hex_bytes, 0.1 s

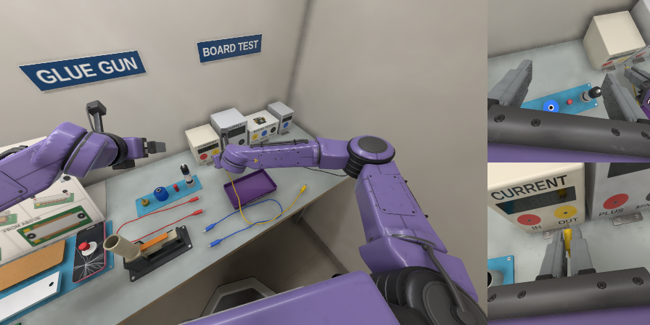R -99 491 469, -36 66 66, 88 0 48, 12. L -292 327 349, -6 67 74, 100 0 9, 94. Base. Head -13 48. Camera 1333, 0 74 67, 100 0 0

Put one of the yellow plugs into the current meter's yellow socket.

800800800800800800FFF800800800800800800000800800800800800
